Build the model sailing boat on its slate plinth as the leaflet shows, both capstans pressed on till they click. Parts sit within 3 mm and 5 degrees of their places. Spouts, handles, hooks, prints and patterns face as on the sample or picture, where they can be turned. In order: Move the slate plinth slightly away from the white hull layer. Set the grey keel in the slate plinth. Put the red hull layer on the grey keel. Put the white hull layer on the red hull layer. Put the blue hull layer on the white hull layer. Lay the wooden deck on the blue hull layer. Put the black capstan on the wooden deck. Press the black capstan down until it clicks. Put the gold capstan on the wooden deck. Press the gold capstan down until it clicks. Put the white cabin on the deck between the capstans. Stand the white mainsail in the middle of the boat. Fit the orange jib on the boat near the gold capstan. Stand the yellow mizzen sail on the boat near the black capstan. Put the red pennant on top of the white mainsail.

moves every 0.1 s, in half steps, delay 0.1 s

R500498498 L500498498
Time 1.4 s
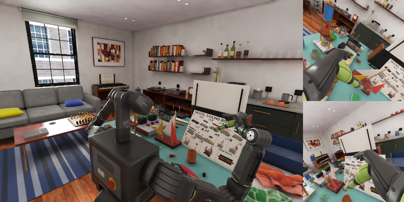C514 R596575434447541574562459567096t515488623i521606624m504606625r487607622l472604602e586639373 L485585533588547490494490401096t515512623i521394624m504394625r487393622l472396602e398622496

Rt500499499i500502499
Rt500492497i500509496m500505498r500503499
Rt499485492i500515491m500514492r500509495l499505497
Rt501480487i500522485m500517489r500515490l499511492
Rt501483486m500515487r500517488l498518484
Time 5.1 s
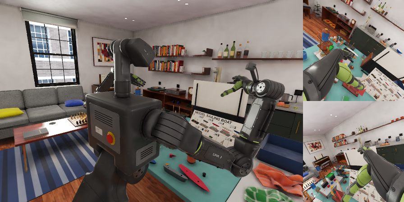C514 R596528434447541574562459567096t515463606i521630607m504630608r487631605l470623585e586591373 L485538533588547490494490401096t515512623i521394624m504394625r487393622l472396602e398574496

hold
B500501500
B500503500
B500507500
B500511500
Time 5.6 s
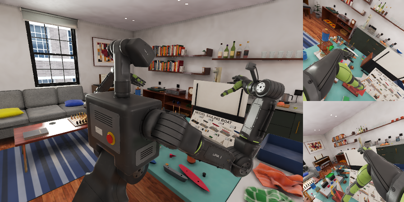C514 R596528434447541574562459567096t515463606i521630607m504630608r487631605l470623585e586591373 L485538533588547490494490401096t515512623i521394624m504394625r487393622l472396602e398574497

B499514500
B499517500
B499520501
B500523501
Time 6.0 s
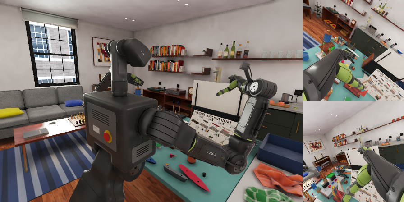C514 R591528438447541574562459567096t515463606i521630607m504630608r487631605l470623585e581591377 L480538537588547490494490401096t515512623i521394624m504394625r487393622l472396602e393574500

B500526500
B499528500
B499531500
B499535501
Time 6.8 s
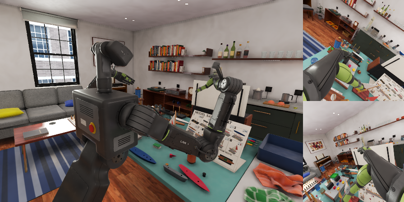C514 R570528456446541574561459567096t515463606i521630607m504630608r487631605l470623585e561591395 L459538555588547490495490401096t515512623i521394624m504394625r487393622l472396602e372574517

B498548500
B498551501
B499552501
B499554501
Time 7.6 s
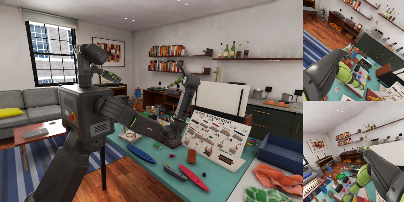C514 R535528485446541574561459568096t515463606i521630607m504630608r487631605l470623585e526591424 L424538583588547491495490401096t515512623i521394624m504394625r487393622l472396602e336574546

B498562501
B499564501
B499566501
B498567501
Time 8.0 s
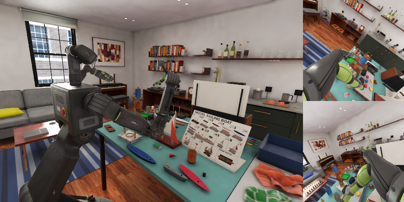C514 R514528502446541573561459568096t515463606i521630607m504630608r487631605l470623585e505591442 L402538600588547491495490401096t515512623i521394624m504394625r487393622l472396602e315574563

B498567500
B498567500
B498567501
B498568501
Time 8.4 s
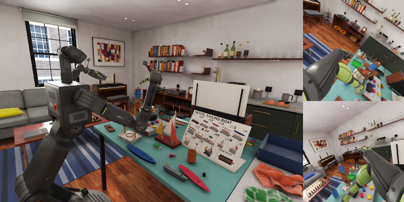C514 R491528521446541573561459568096t515463606i521630607m504630608r487631605l470623585e482591460 L379538619588547491495490401096t515512623i521394624m504394625r487393622l472396602e292574581

B498568501
B498569501
B498568501
B498568501
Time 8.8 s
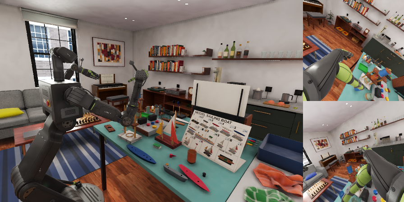C514 R467528540446541573561459568096t515463606i521630607m504630608r487631605l470623585e459591479 L355538638588547491496490401096t515512623i521394624m504394625r487393622l472396602e269574600

B498567501
B498566501
B498566501
B498566501
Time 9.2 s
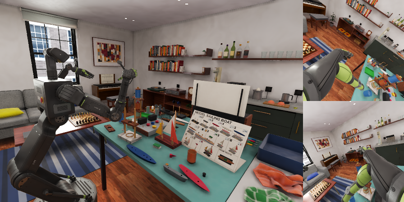C514 R444528559445541573560459568096t515463606i521630607m504630608r487631605l470623585e436591498 L332538657588547492496490401096t515512623i521394624m504394625r487393622l472396602e245574618

B498564501
B498563501
B499561501
B499560501
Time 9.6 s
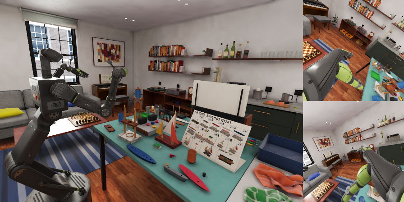C514 R422528578445541573560459569096t515463606i521630607m504630608r487631605l470623585e414591516 L309538675588547492496490401096t515512623i521394624m504394625r487393622l472396602e223574635

B498558501
B498556500
B499554500
B499553501
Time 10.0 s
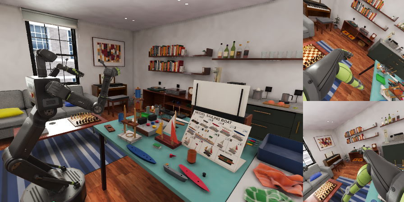C514 R402528594445541573560459569096t515463606i521630607m504630608r487631605l470623585e394591533 L289538690588547492497490401096t515512623i521394624m504394625r487393622l472396602e203574651

B498551501
B498549501
B499547502
B499546503
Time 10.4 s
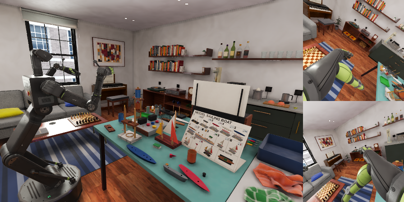C514 R385527604445541573560458568096t515463606i521630607m504630608r487631605l470623585e377591546 L272536701588547492496490401096t515512623i521394624m504394625r487393622l472396602e186574665

B499543499
B500540498
B500536500
B499531501
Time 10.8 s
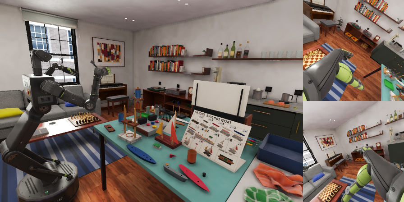C514 R372528620444541572560459569096t515463606i521630607m504630608r487631605l470623585e362590561 L259537717588547493497489401096t515512623i521394624m504394625r487393622l472396602e169576674

L499500482 B498528501
B498524500
B499521500
Le519488515 B500519500
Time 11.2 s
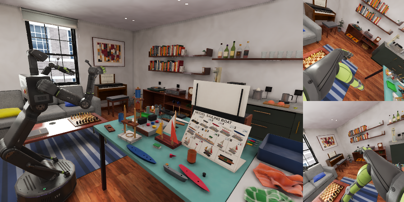C514 R360527626445541573560459569096t515463606i521630607m504630608r487631605l470623585e351591569 L246536722588547493497490400096t515512623i521394624m504394625r487393622l472396602e158576682

B500518500
B500514500
L493506497 B499511500
B499507500
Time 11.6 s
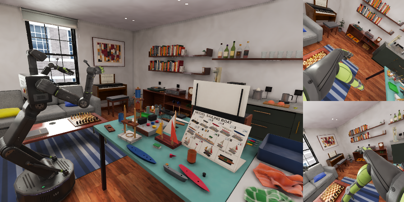C514 R353527632445541572560459569096t515463606i521630607m504630608r487631605l470623585e345590574 L240537729588547493497490401096t515512623i521394624m504394625r487393622l472396602e152577687

B500504500
hold
hold
hold
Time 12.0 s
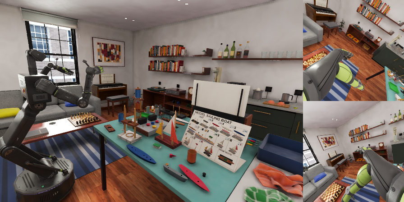C514 R352527633445541573560459569096t515463606i521630607m504630608r487631605l470623585e344591575 L239537729588547493497490401096t515512623i521394624m504394625r487393622l472396602e151577688

hold
R492498499 L490506502e523490519
B501500500
R496500501500500500500 B505500500
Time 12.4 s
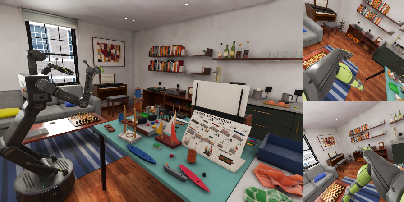C514 R352527633445541572560459569096t515463606i521630607m504630608r487631605l470623585e344590575 L238537729588547493497490401096t515512623i521394624m504394625r487393622l472396602e151578688

B509500500
B513499500
B517499499
B521499499
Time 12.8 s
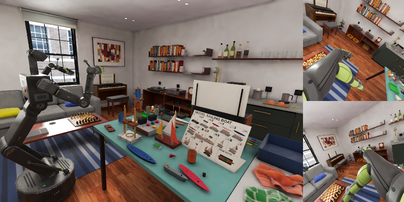C514 R354527635445541573560458569096t515463606i521630607m504630608r487631605l470623585e346590577 L241537732588547493497490401096t515512623i521394624m504394625r487393622l472396602e154578691

B525499499
B528499500
B532499500
B535499499
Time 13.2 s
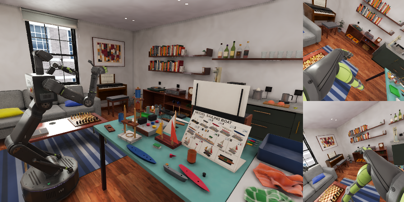C514 R361527642445541573560458569096t515463606i521630607m504630608r487631605l470623585e353591585 L248537740588547493497490401096t515512623i521394624m504394625r487393622l472396602e162578699

B538499499
B541499499
B545498499
B547498499
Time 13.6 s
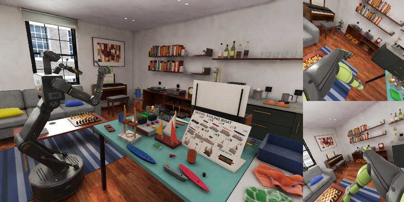C514 R372527654445541573560458568096t515463606i521630607m504630608r487631605l470623585e364591597 L259537752588547493497490401096t515512623i521394624m504394625r487393622l472396602e173578712

B549498499
B552498499
B555498499
B556498499
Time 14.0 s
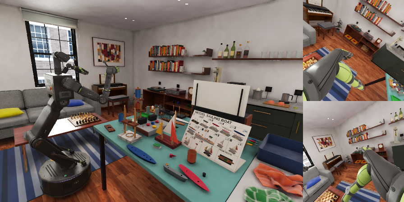C514 R387527670445541573560458568096t515463606i521630607m504630608r487631605l470623585e379591613 L275537768588547492497490401096t515512623i521394624m504394625r487393622l472396602e188578728

B558498499
B559498499
B560498499
B562498498
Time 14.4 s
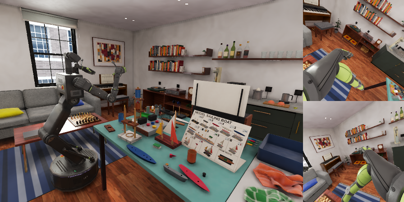C514 R404527688445541573560459568096t515463606i521630607m504630608r487631605l470623585e395590631 L292537787588547492496490401096t515512623i521394624m504394625r487393622l472396602e205578747

B563498498
B563497499
B563497499
B563498499
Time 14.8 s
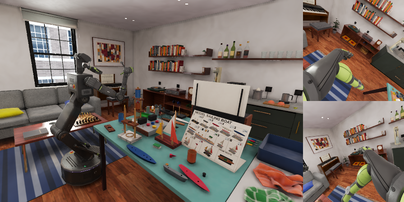C514 R423527708446541573561459568096t515463606i521630607m504630608r487631605l470623585e414590650 L311537807588547492496490401096t515512623i521394624m504394625r487393622l472396602e224578767

B561498499
B561498499
B561498499
B560498498
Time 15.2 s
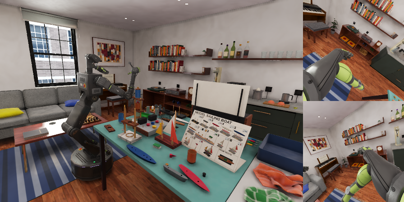C514 R441527727446541574561459568096t515463606i521630607m504630608r487631605l470623585e432590670 L330537827588547491496490401096t515512623i521394624m504394625r487393622l472396602e242578787

B558498498
B556498499
B554498499
B552498499
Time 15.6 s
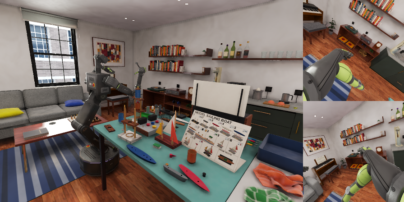C514 R459527746446541574561459567096t515463606i521630607m504630608r487631605l470623585e450590688 L348537846588547491495490401096t515512623i521394624m504394625r487393622l472396602e260578806

B550498499
B548498499
B545498499
B543498499
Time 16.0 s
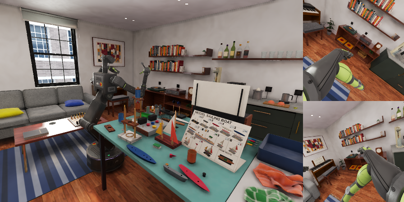C514 R474527761446541574561458567096t515463606i521630607m504630608r487631605l470623585e465590704 L364537861588547491495490401096t515512623i521394624m504394625r487393622l472396602e276578823

B539499499
B536499499
B532499500
B529499500
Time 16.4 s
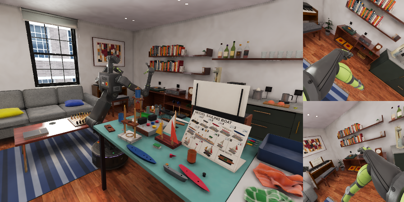C514 R487527774447541574562459567096t515463606i521630607m504630608r487631605l470623585e477590716 L376537874588547490494490401096t515512623i521394624m504394625r487393622l472396602e288578836

B525499500
B522499499
B518499499
B513499500
